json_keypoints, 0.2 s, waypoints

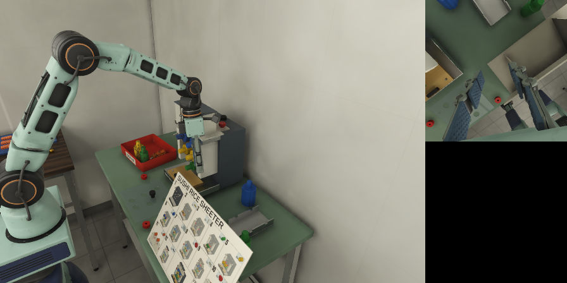R 550 -16 289, 1 -16 -99, -36 -92 14, 50. Base. Camera 137 -758 841, 47 74 -48, 84 -54 0
{"arm": {"points": [548.2, 2.9, 407.9, 562.3, 16.1, 284.4, 537.3, -48.3, 294.5]}, "base": [0.0, 0.0, 0.000]}

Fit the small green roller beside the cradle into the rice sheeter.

{"arm": {"points": [569.3, -44.7, 404.3, 584.8, -30.1, 281.1, 550.3, -90.3, 289.5]}}
